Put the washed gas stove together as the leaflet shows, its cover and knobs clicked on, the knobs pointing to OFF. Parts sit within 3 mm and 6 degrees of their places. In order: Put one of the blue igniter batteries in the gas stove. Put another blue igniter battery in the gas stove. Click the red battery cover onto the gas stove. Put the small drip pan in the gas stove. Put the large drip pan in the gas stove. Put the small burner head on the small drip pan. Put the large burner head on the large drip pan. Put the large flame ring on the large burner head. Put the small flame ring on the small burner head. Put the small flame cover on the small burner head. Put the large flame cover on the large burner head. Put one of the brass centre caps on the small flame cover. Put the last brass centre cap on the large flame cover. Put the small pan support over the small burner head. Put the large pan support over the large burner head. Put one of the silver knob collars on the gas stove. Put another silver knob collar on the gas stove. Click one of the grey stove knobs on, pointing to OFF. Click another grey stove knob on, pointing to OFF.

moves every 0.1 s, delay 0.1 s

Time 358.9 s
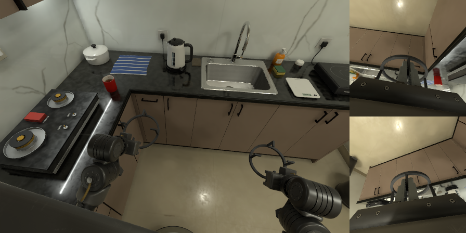C550 R590648305513583554403500524006e570646212 L459648338513583554403500524006e424645249

B576500500
B574500500
B572500500
B571500500
B568500500
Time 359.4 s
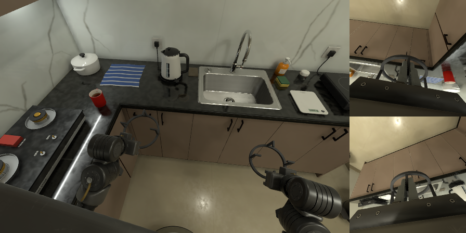C550 R590648305513583554403500524006e570646213 L459648338513583554403500524006e424645250

B566500499
B563500499
B561500500
B558500500
B555500500
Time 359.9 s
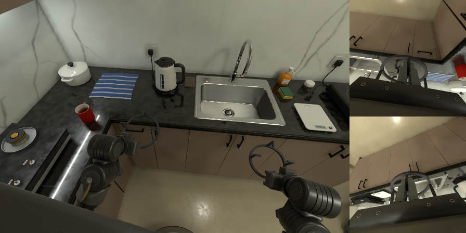C550 R590648305513583554403500524006e569646210 L459648338513583554403500524006e423645247

B552500500
B549500500
B545500499
B541500499
B538500500
